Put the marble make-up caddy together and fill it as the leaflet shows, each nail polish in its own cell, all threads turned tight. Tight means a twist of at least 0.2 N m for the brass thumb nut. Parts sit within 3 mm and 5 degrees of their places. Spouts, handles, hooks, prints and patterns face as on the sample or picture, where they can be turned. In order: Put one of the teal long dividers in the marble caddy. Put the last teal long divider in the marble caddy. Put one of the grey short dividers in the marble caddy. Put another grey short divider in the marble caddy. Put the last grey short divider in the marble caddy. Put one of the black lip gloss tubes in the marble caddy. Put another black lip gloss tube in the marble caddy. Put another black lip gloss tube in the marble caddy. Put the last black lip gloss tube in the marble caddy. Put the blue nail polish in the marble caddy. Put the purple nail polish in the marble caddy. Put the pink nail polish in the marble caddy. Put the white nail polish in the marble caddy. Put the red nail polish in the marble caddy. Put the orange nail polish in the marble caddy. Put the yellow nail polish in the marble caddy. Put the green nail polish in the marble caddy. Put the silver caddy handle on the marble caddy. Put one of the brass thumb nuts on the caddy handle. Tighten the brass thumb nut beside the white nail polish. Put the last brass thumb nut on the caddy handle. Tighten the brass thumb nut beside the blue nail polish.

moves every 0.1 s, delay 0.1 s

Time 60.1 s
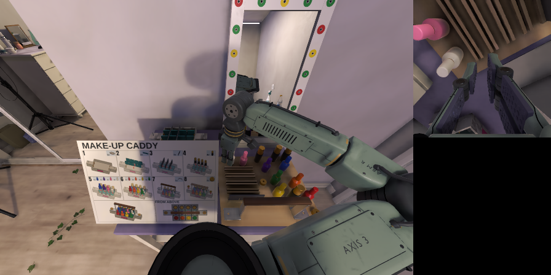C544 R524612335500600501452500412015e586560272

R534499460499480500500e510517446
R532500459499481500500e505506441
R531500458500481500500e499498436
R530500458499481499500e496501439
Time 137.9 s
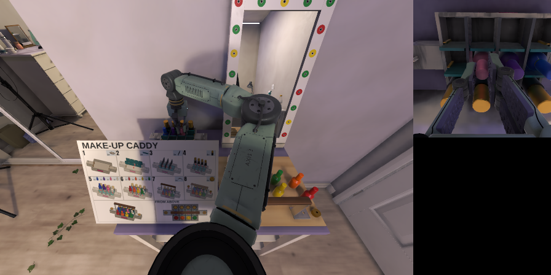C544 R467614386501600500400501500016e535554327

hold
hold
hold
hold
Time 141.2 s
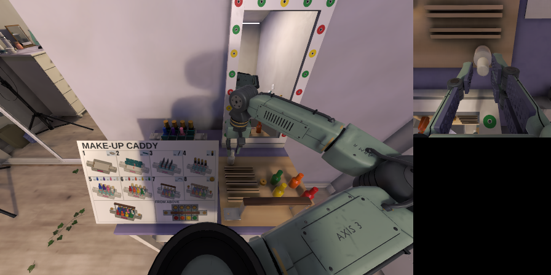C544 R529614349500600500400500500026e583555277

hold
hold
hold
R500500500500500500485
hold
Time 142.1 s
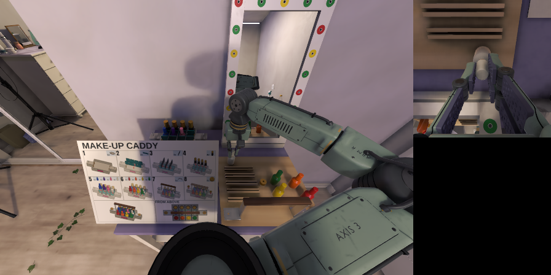C544 R529616349500600500400500500016e584556277

R500497500500500500494
R500491500
R496481502
R490470507
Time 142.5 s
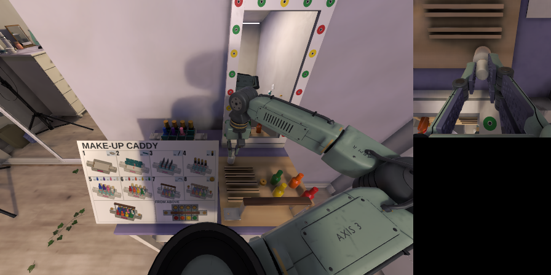C544 R529613349500600500400500500016e583556277

R479469515e485481522
R467478525e479483535
R457488531e473488545
R454494533e470493547
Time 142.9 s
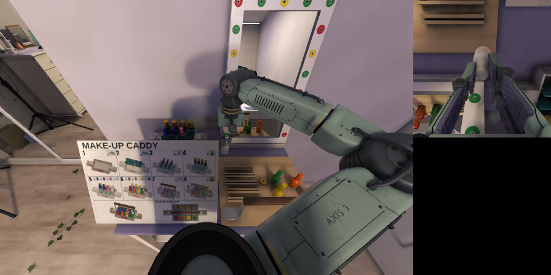C544 R519603357500600500400500500016e578550285

R454495533e468495544
R455495534e466497542
R455495534e463498540
R455495533e461499538
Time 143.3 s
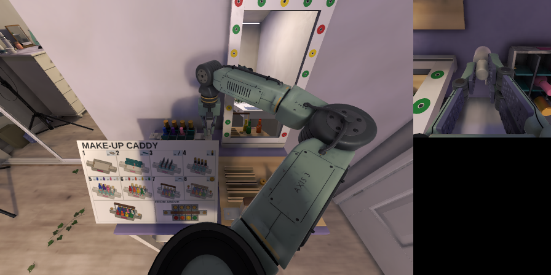C544 R500601370500600500400500500016e565547304

R457495531e461499533
R461496529e462499529
R469497524
R478498517
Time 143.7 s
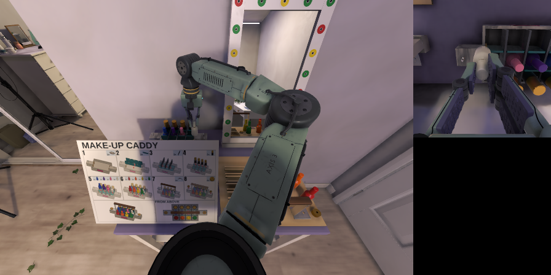C544 R483599382500600500400500500016e548546318

R489499509
R496500503
hold
R500500500
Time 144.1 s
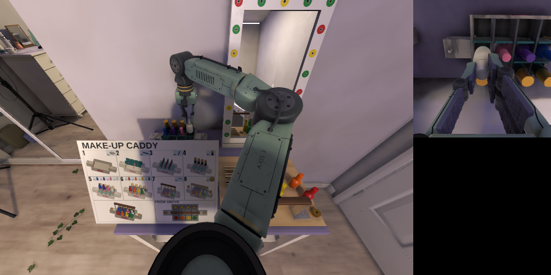C544 R478598385500600500400500500016e542547322

hold
R500503501499500500500
R501508501499500499500
R501516501
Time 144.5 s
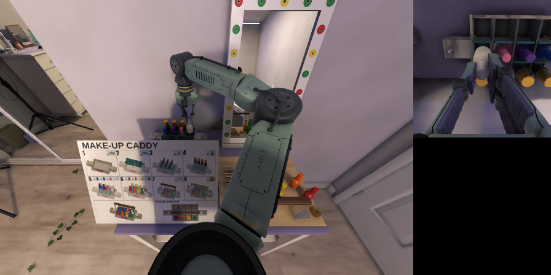C544 R478599386500600500400500500016e542547322

R500524500500500499500
R500528500e502510503
R500527500
R500520500
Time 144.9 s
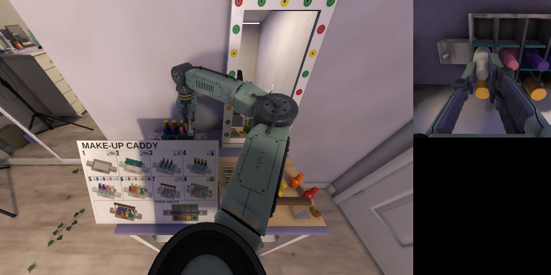C544 R479609386502600499400502500016e542551323

R500514500
R500508500
hold
hold
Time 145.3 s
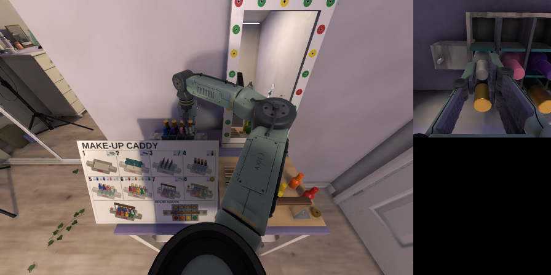C544 R479614386501600500400501500016e543554324

R500500500500500500510
hold
hold
hold
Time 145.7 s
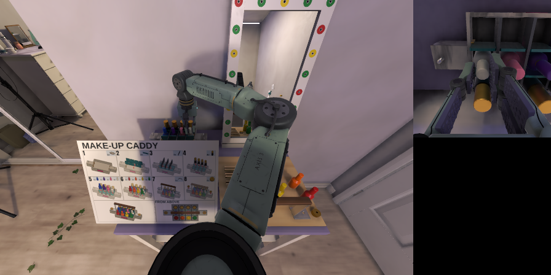C544 R479614386502600500400502500025e543554324

R500499500
R500494500
R500486500
R502473499e498485496
